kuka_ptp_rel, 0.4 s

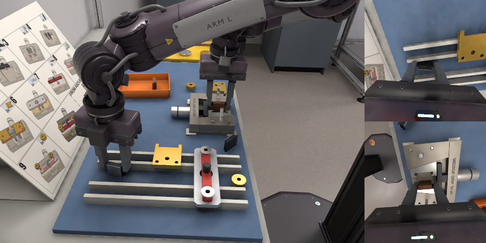R joints 5 -3 -31 87 -6 -93 -53, 420 -2 56, 0 0 -100, 100 2 0, 39. L joints 51 -5 11 21 33 -68 44, 640 231 45, -1 0 -100, -98 21 1, 39. Torso joints 885. Base. Camera 490 641 450, 3 -81 -59, -100 -5 2

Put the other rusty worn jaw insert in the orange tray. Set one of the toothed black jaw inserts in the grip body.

R: GRIP(29.4)
L: PTP_REL {A1 -0.62, A2 -0.25, A3 -0.14, A4 1.29, A5 0.98, A6 -0.54, A7 -0.89}
L: GRIP(29.6)
